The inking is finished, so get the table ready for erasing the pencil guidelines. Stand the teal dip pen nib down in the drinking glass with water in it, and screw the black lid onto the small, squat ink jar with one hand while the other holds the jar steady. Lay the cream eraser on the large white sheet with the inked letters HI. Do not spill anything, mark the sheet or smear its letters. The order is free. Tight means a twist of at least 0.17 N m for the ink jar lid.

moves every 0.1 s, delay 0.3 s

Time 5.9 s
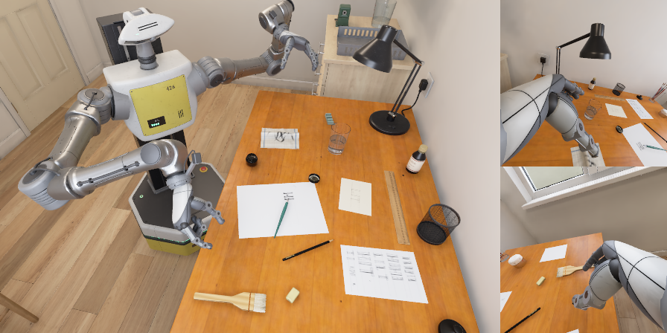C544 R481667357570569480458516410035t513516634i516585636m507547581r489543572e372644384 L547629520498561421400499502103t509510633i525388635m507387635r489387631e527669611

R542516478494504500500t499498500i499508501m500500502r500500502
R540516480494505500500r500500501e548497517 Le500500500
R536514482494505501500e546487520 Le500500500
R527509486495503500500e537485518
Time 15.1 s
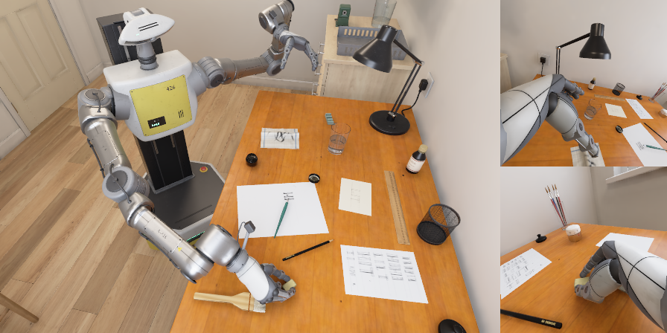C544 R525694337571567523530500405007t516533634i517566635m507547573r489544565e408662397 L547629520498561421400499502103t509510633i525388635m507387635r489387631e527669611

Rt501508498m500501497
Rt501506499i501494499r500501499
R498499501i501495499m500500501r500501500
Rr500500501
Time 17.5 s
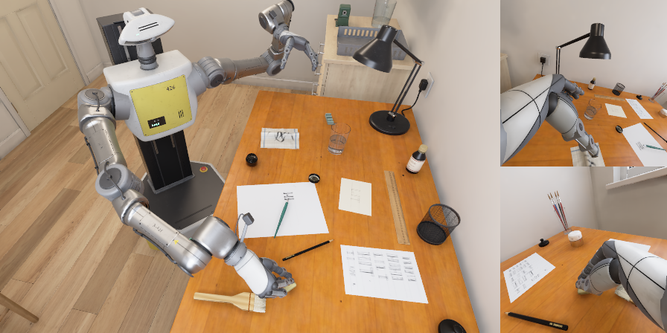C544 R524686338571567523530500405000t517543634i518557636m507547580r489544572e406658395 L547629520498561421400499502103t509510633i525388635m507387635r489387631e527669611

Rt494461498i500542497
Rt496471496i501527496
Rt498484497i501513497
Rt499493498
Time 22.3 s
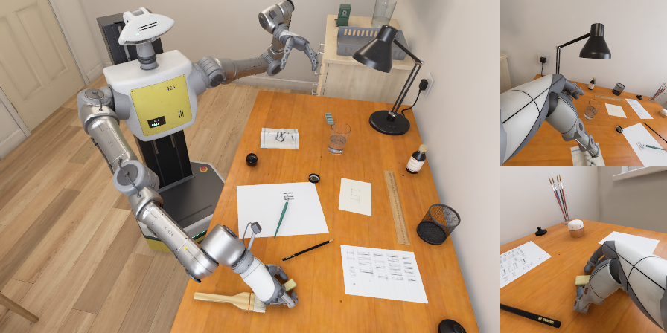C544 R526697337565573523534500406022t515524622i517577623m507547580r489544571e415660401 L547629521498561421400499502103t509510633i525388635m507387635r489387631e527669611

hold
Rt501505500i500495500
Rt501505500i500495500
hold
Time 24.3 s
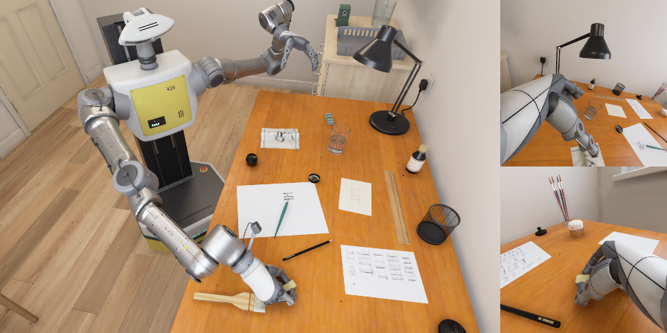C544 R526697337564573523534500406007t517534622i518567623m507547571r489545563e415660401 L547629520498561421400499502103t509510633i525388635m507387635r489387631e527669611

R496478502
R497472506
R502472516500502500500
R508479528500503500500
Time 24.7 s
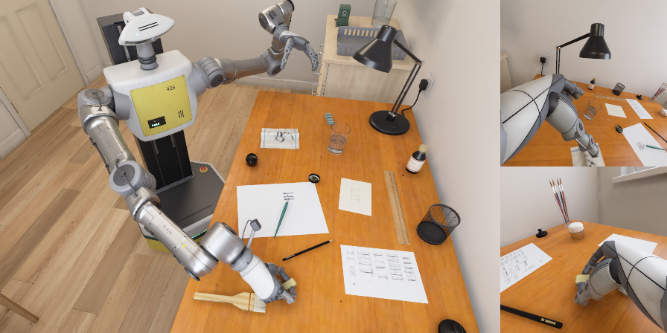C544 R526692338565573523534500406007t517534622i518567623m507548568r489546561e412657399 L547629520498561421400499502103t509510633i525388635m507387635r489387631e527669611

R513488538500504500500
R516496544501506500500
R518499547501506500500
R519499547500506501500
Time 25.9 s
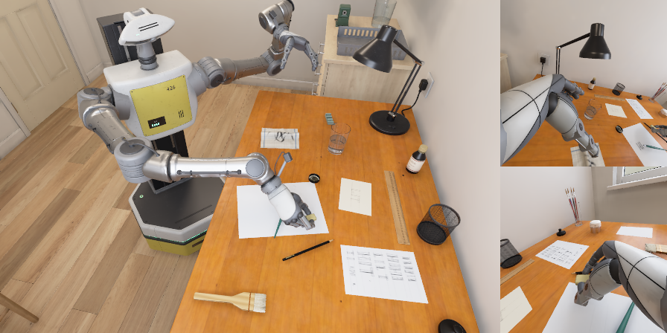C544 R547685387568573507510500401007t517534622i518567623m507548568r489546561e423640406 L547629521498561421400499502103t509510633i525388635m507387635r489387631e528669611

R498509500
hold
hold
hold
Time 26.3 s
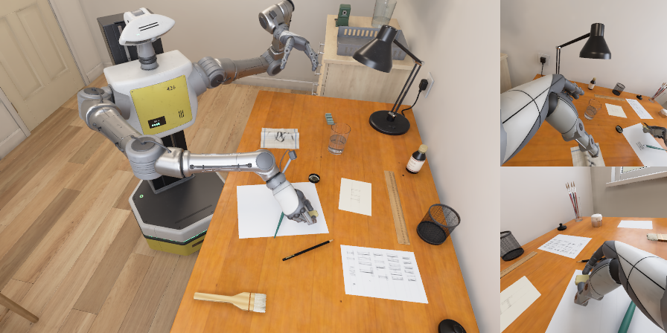C544 R549691391568573506509500400007t517534622i518567623m507548568r489546561e426643408 L547629520498561421400499502103t509510633i525388635m507387635r489387631e528669611

hold
hold
hold
R499498500
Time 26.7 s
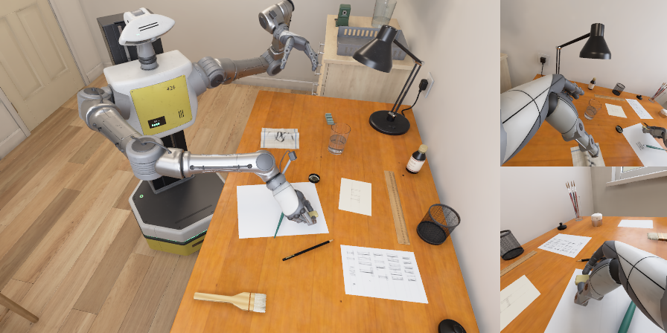C544 R549691391568573506509500400007t517534622i518567623m507548568r489546561e426643408 L547629520498561421400499502103t509510633i525388635m507387635r489387631e528669611

hold
hold
hold
R498504500
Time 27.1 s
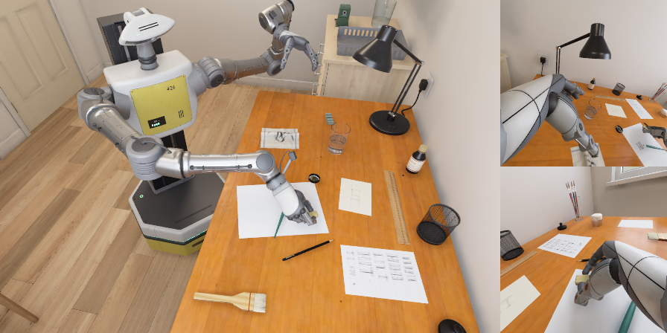C544 R549691391568573506509500400007t517534622i518567623m507548568r489546561e426643408 L547629520498561421400499502103t509510633i525388635m507387635r489387631e528669611

R498510500
R499512500
R499510501t500505499i501495499r500501499
R499506501t500502500i500498500r500501500
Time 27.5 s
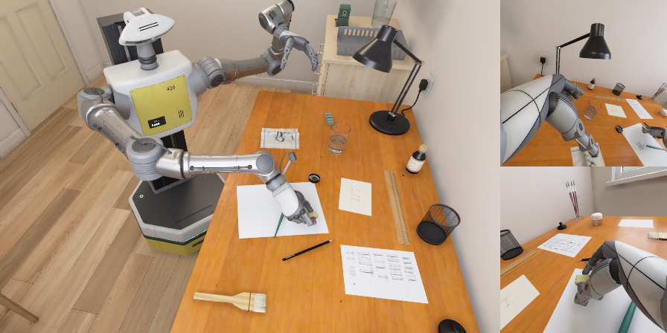C544 R549693391568573506509500400007t517534622i518567623m507548568r489546561e426644408 L547629520498561421400499502103t509510633i525388635m507387635r489387631e528669611

Rt500499500i500501500r500499500
Rr500499501
R498498500t500499499i500501499
Rt500499500
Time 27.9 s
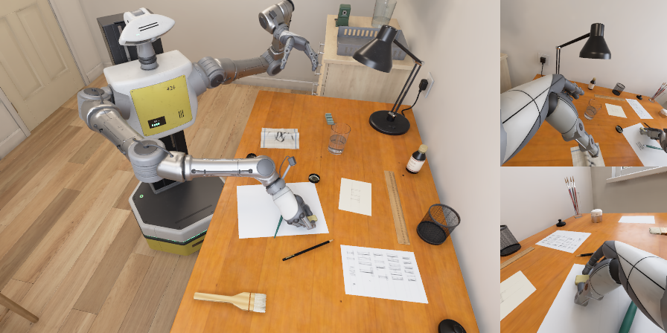C544 R549696391568573506509500400009t517533622i518568624m507548568r489546561e426646409 L547629520498561421400499502103t509510633i525388635m507387635r489387631e528669611

Rt500497500i500503500
Rt499493500i499507500m500499504r500499503
Rt499493500m500499506r500499506
Ri499505500m500500506r500498507
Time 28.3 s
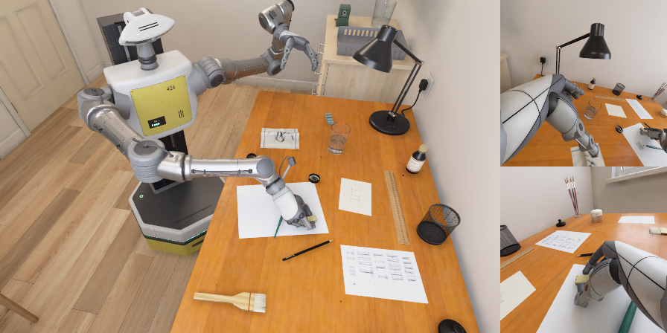C544 R549696391568573506509500400011t517532622i518570623m507548568r489545561e426646408 L547629520498561421400499502103t509510633i525388635m507387635r489387631e528669611

Rm500500507r500499506
Rm500500506r500499504
hold
Rm500500502
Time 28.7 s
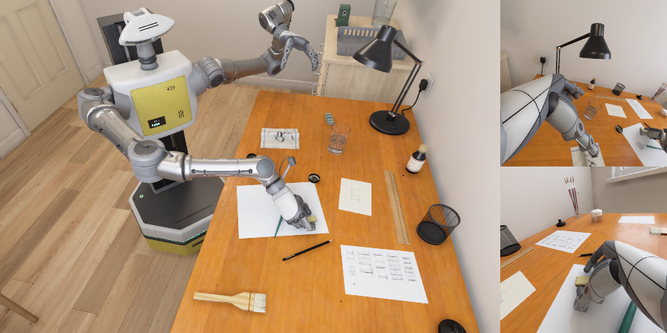C544 R549696391568573506509500400021t515525622i517577623m507547575r489543568e426646408 L547629520498561421400499502103t509510633i525388635m507387635r489387631e528669611

Rr500500501
hold
Rm500500501
hold
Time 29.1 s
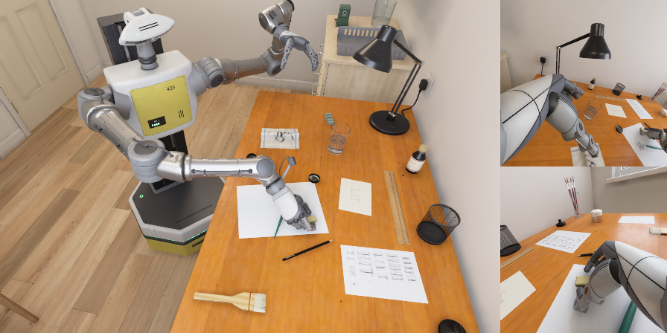C544 R549696391568573506509500400021t515525622i517577623m507547579r489543571e426646408 L547629520498561421400499502103t509510633i525388635m507387635r489387631e528669611

R499495501e502500502 L498495500e500497500
R499489501e502494502 L498489500e500491500
R498483500e502486502 L498483501e499485500
R498478500e502480502 L499478501e499480500
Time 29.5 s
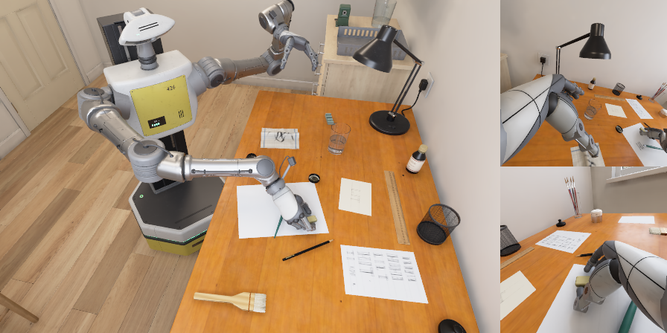C544 R549696391568573506509500400021t515525622i517577623m507547580r489543571e426646408 L547629520498561421400499502103t509510633i525388635m507387635r489387631e528669611

R499473501e502477502 L499474500e501476500
R499473501e502478502 L499473500e502475499
R498476500e502480502 L498476500e501478499
R498477500e502479502 L498477500e500479500
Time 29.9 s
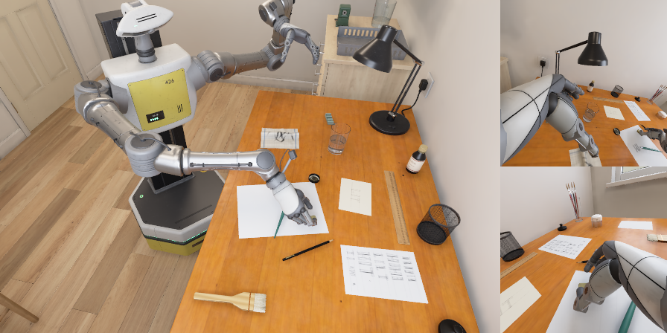C544 R549688391568573506509500400021t515525622i517577623m507547580r489543571e426639408 L547621520498561421400499502103t509510633i525388635m507387635r489387631e528662611

R499478500e502480502 L498478501e500480500
R499479500e502482502 L498480501e500482500
R499482501e502485502 L499482500e499484500
R498480501e502483502 L499480500e499482500
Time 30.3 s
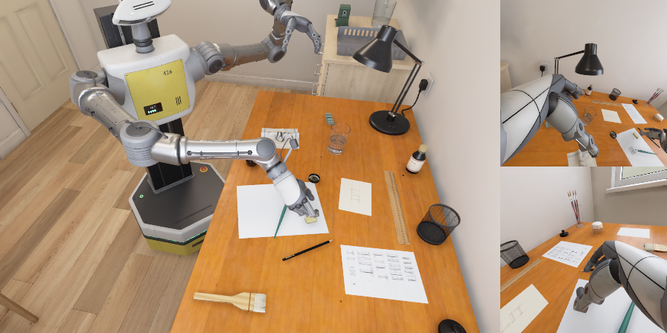C544 R549676391568573506509500400021t515525622i517577623m507547580r489543571e426627408 L547609520498561421400499502103t509510633i525388635m507387635r489387631e528649611

R498477500e502479502 L498477500e500479500
R498478500e502480502 L498478501e500480500
R499481500e502483502 L498481501e499483500
R499481501e502483502 L498482500e499483500
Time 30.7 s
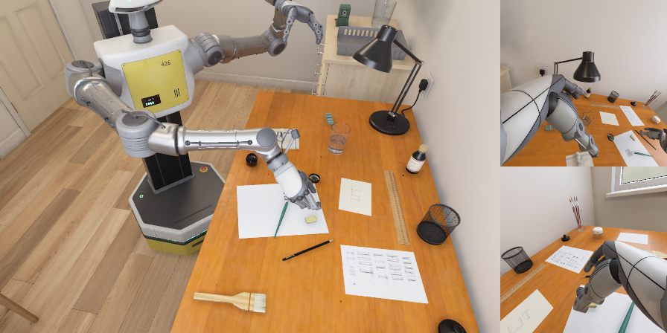C544 R549667391568573506509500400021t515525622i517577623m507547580r489543571e426618408 L547601520498561421400499502103t509510633i525388635m507387635r489387631e528640611

R499483501e502484502 L498484500e498485501
R498488500e502489502 L498488500e498490501
hold
L499498500
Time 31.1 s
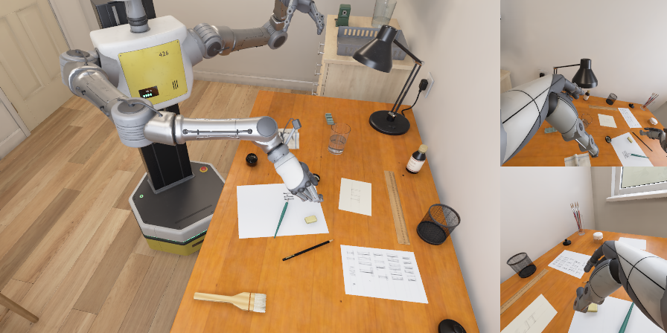C544 R549659391568573506509500400021t515525622i517577623m507547580r489543571e426610408 L547593520498561421400499502103t509510633i525388635m507387635r489387631e528632611

hold
hold
L498498501
R496497500500501499500t500497500i500503500
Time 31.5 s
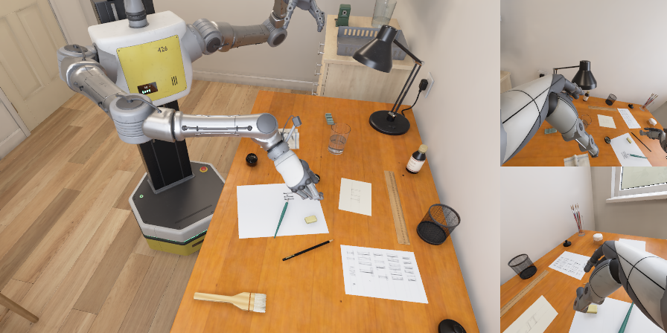C544 R549659391568573506509500400021t515525622i517577623m507547580r489543571e426609408 L547592520498561421400499502103t509510633i525388635m507387635r489387631e527631611

R489497498500502499500t499494501i499506501
R479496495500503500500t498492502i499508503
R466494492500504500500i499506503
R456493489500506500500t499497502
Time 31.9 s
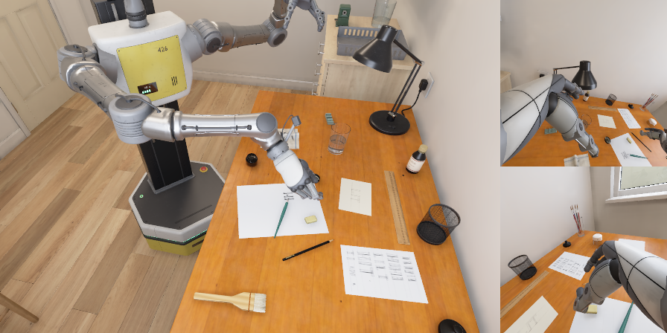C544 R547658390568573505507500400025t515522622i517580623m507547580r489543571e424608407 L547592520498561421400499502103t509510633i525388635m507387635r489387631e527631611

R451493488500507500500i500501501
R451493488501507500500t500499501
R450493487501507500500
R450494487500506500500
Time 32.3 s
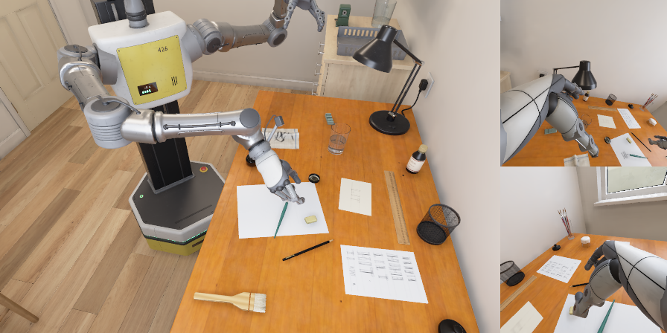C544 R530656386569572498499499400034t514517625i516586626m507547580r489543571e411604397 L547592520498561421400499503103t509510633i525388635m507387635r489387631e527632611

R450494487500506500500
R450493487500507500500
R450493487500507500500
R450493487501507500500
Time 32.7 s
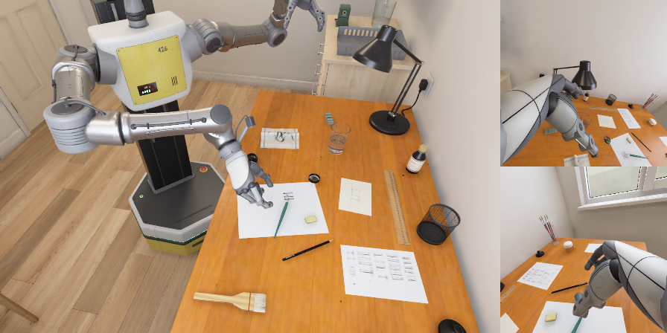C544 R508653380570571492489500401034t514516625i516586627m507547580r489543571e394600389 L547592520498561421400499503103t509510633i525388635m507387635r489387631e527632611

R450493487501507501500
R450493487500507501500
R450493487500507500500
R450493487500508500500
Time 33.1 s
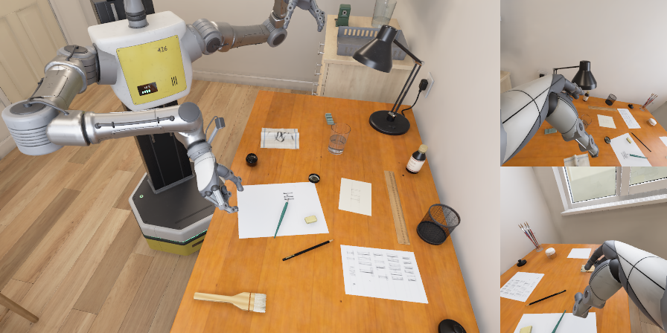C544 R487650374569571485478500402035t514516625i516586627m507547580r489543571e377597385 L547592520498561421400499503103t509510633i525388635m507387635r489387631e527632611

R450494487500508500500
R451494487500507500500
R453493488500506500500
R457494490501506500500
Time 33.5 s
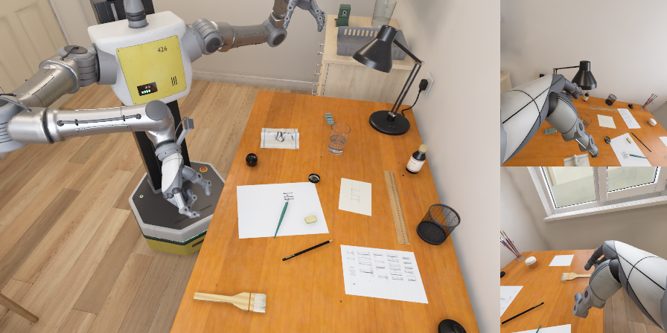C544 R465647368567571477467500405035t514516625i516586627m507547580r489543571e359594384 L547592520498561421400499503103t509510633i525388635m507387635r489387631e527632611

R468496492501505500500
R480497495500503500500
R490498497
hold
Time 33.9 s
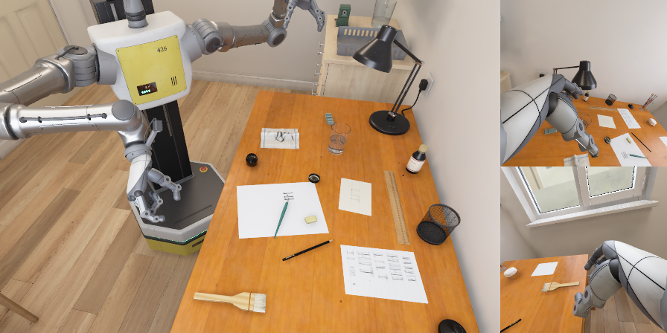C544 R448645363565571472460501409035t514516625i516586627m507547580r489543571e343591386 L546592520498561421400499503103t509510633i525388635m507387635r489387631e527632611

hold
hold
Li499500500m500502500
Li497500500m499521498r499511501
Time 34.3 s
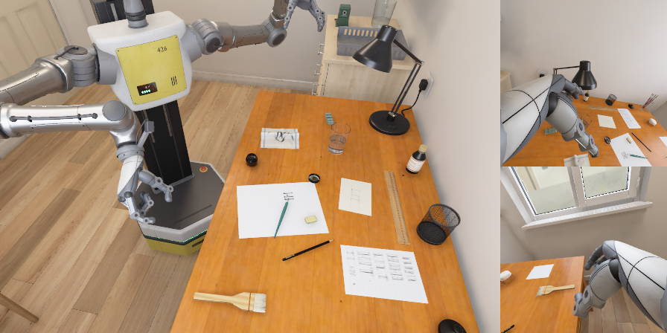C544 R445645363565571471459501409035t514516625i516586627m507547580r489543571e341591387 L547592520498561421400499502103t509510633i525388635m507387635r489387631e527632611

Li494500500m498547484r499545493
Li493500500m500559458r500564468
Lm501543454r501555443
Li497500500m502519466r502526449
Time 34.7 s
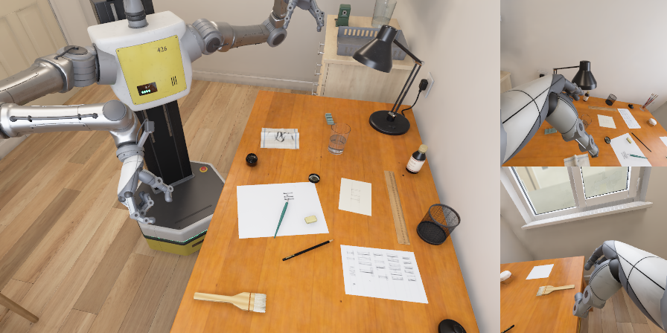C544 R445645363565571471459501409035t514516625i516586627m507547580r489543571e341591387 L547592520498561421400499502095t509510633i522388635m505410632r488403632e527632611

hold
Lm500501493
Lm500500495r500500497
hold
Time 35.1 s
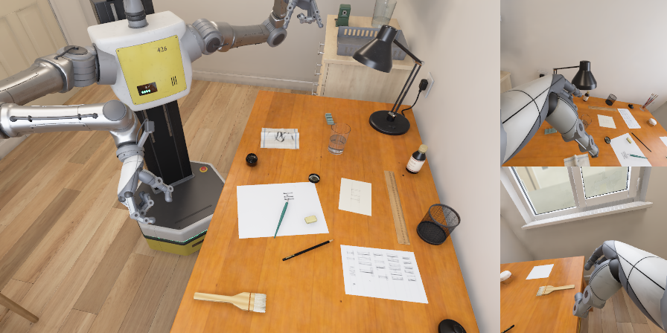C544 R445645363565571471459500409035t514516625i516586627m507547580r489543571e341591387 L547592520498561421400499502073t509510633i517388634m506453586r489457576e527632611

L499501498500500501500
L501504495500500502500e504503495
L503508492500501503500e506507491
L504511487500501504500e507508490
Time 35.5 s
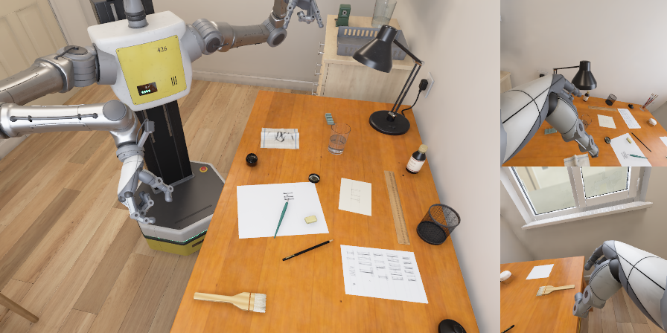C544 R445645363565571471459500409035t514516625i516586627m507547580r489543571e341591387 L547592520497561421400499502073t509510633i516388634m506453581r489457571e527632611

L504514483500501505500e509509486
L504517479501502506500e512512481
L503520474501503507500e513512477
L502522469501503507500e513510475
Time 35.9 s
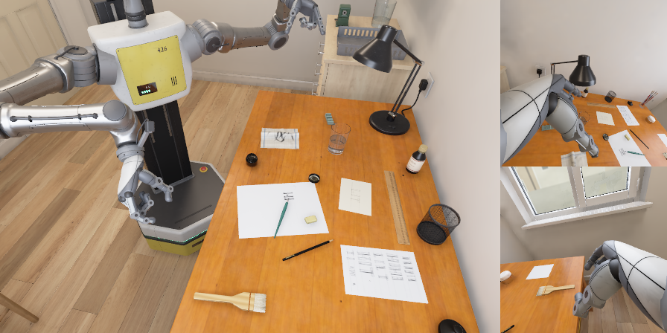C544 R445645363565571471459500409035t514516625i516586627m507547580r489543571e341591387 L549597514492561421400492504073t509510633i516388634m507453581r489457571e530635606

L500523465502503507500e515511471
L497524461503504507500e517511465
L493525456504505506500e517509462
L489525452505506506500e517507459
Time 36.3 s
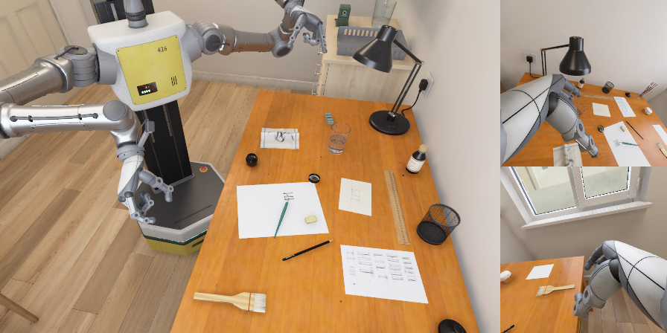C544 R445645363565571471459500409035t514516625i516586627m507547580r489543571e341591387 L550607501482561423402481508073t509510633i516388634m507453581r489457571e536640595

L484524450506506505500e518504455
L480523448506506504500e517502452
L476522448507507502500e515498450
L472520449508508500500e514494451
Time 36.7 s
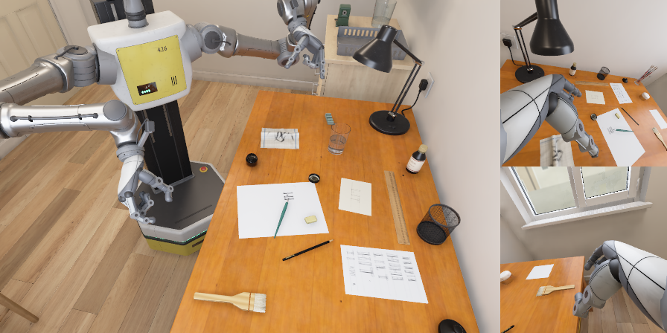C544 R445645363564571471459500409035t514516625i516586627m507547580r489543571e341591387 L545619480469565430405471515073t509510633i516388634m507453581r489457571e544643577

L469519451508507498500e512491450
L467518455508507497500e509488449
L466517458509507495500e508485451
L468516462509506493500e506481453
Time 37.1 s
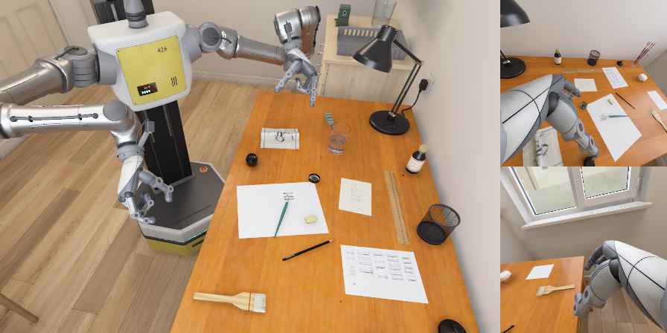C544 R445645363564571471459500409035t514516625i516586627m507547580r489543571e341591387 L533630458462572443408468521073t509510633i516388634m507453581r489457571e550641555

L470514468508506492500e503479456
L472513473507505491500e500478458
L475512477507504490500e499477461
L479511481506504490500e498476467
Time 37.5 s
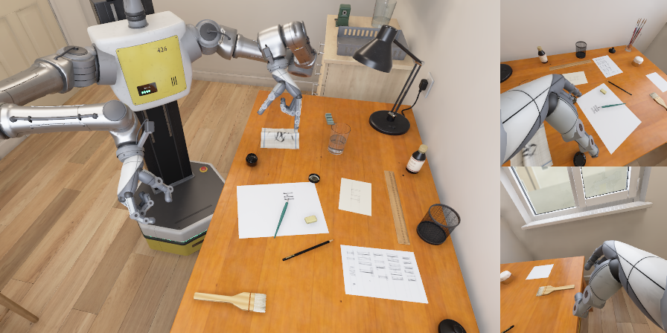C544 R445645362565571471459501409035t514516625i516586627m507547580r489543571e341591387 L520638441465583457407474526073t509510633i516388634m507453581r489457571e552632534

L483509484505503490500e497476471
L487508488505502490500e497478475
L490506491504502490500e496480478
L493505493503502492500e495482482
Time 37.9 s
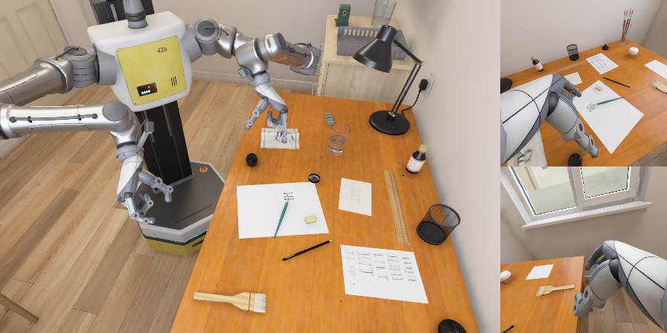C544 R445645362565571471459501409035t514516625i516586627m507547580r489543571e341591387 L511644432476591467405486529073t509510633i516388634m507453581r489457571e552622519

L495503495503501493500e496485485
L497502497502501494500e497490489
L498501498
L499500500500500499500
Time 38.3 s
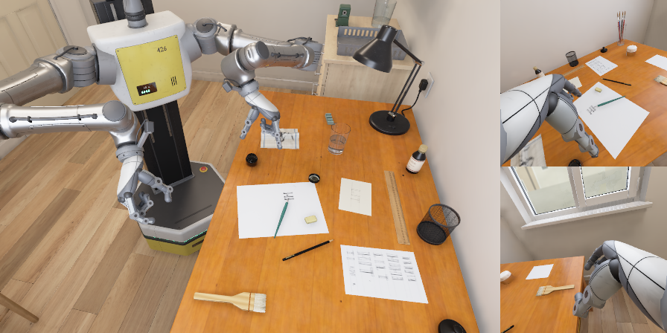C544 R445645362565571471459501409035t514516625i516586627m507547580r489543571e341590387 L508646429487595472405496531073t509510633i516388634m507453581r489457571e550615512

L499499501500500499500
hold
hold
hold
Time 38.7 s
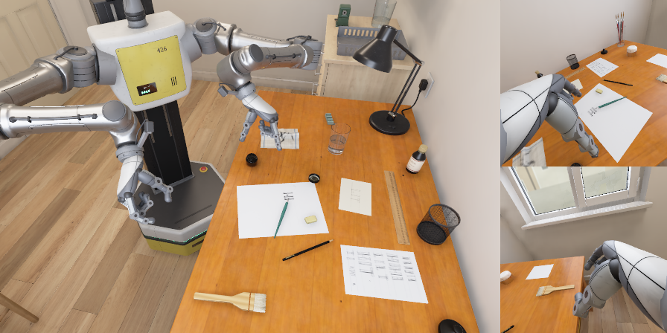C544 R445645362565571471459501409035t514516625i516586627m507547580r489543571e341591387 L508647428491596474405500531073t509510633i516388634m507453581r489457571e549612509

hold
hold
L500498502
hold
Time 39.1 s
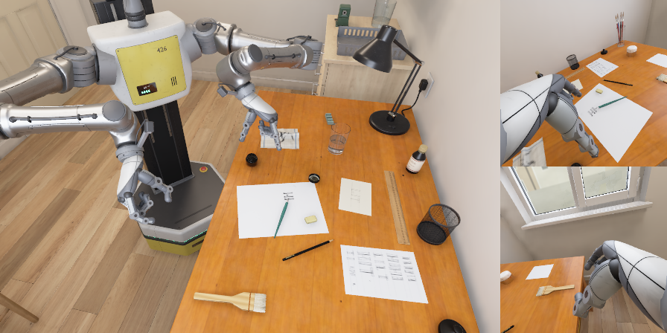C544 R445645362565571471459501409035t514516625i516586627m507547580r489543571e341591387 L508647428491596474405500531073t509510633i516388634m507453581r489457571e549612509

hold
hold
L501505493501500500500t501497501i500505501e499492496
Re502500500 L503511484503500499500t501494501i500508501e496489489
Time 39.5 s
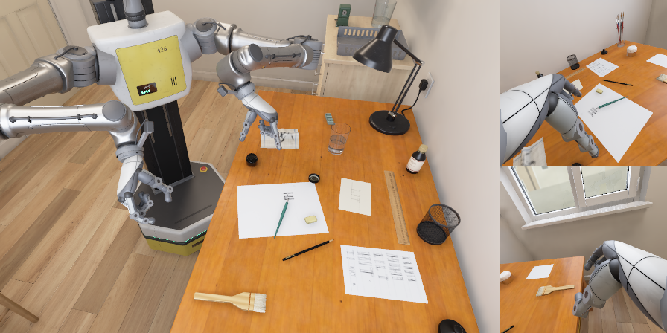C544 R445645362565571471459501409035t514516625i516586627m507547580r489543571e341591387 L508647428491596474405500531073t509510633i516388634m507453581r489457571e549612509

L505517475504500498500t502491501i500511501e493497481
L507522467505501498500t502489500i500510500e488509475
L508524462505501498500t502490500i500510499
L508527461505501498500t502491498i500511495
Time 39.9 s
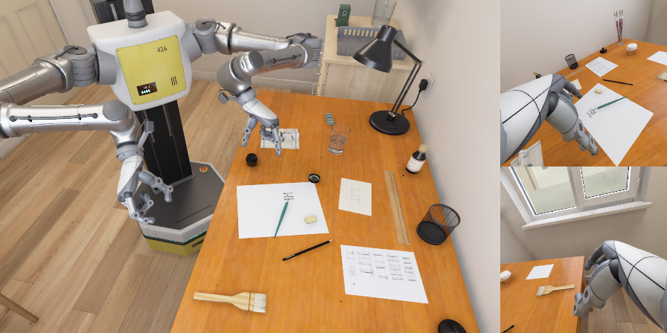C544 R445645363565571471459500409035t514516625i516586627m507547580r489543571e341590387 L509652422493597478405500531063t510504634i516396635m507453581r489457571e547609504

L508527461505501498500t502491495i500511492
L508527460505501497500t502490492i500510490
L508527460505501497500t502490490i500509493
L508527461505501498500t502490492i500509496
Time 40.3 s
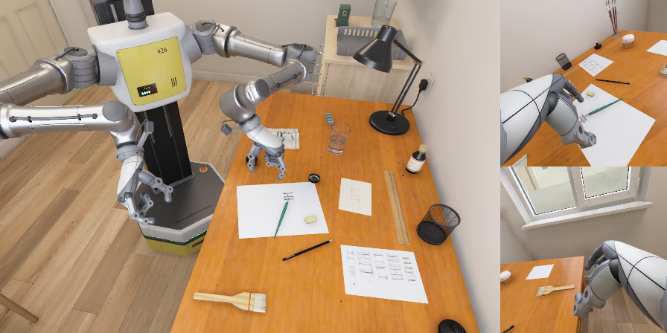C544 R445645362565571471459501409035t514516625i516586627m507547580r489543571e341590387 L513664405495599487406499533043t512491632i517411631m507453581r489457571e541614492

L508526463504500498500t502490496i501510499
L508523466504500497500t501492499i501510500
L506517475503501498500i501505500
L503510484501501499500t501497500i501505500
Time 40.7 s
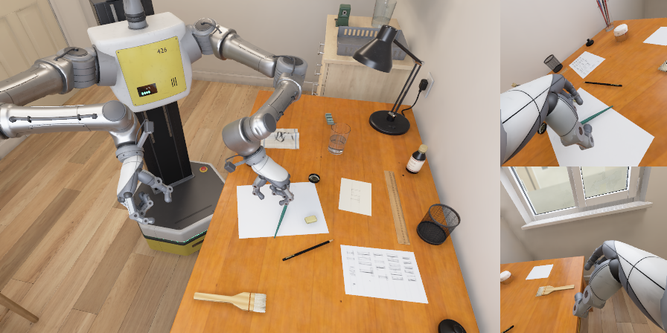C544 R445645362565571471459501409035t514516625i516586627m507547580r489543571e341590387 L517676387498600497406499534024t515479622i517423624m507453581r489457571e530618478

L502504493t501497500i501504500
L500501499t501496500i500504500
Lt501495500
Lt501495500
